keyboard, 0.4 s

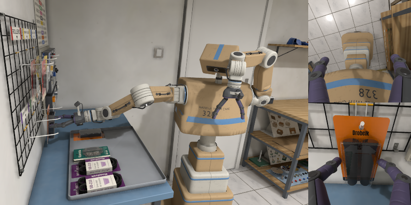R -464 411 957, -93 13 -34, -34 0 94, 76, tips 0 -46 146, 0 46 147. L 387 329 969, 0 100 0, -99 0 -13, 126, tips 0 75 146, 0 -74 147. Base. Camera 566, 2 28 96, 100 -7 0

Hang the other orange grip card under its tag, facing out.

R> d13 f2 w5
